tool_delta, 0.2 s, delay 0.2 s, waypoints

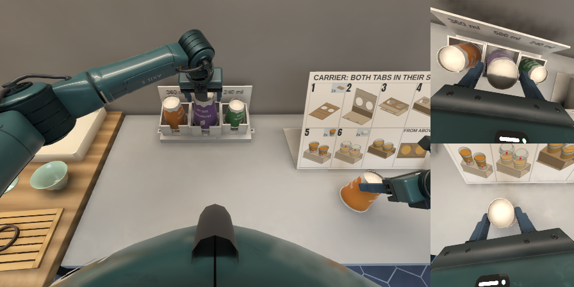R 411 457 263, -14 85 51, 97 1 25, 54. L -35 371 515, 2 89 46, 100 -3 0, 79. Base. Head 0 49. Camera 554, 0 75 66, 100 0 0

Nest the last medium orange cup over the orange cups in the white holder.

R511500483501500500499 L501491455500500500500 B500500500 E500500
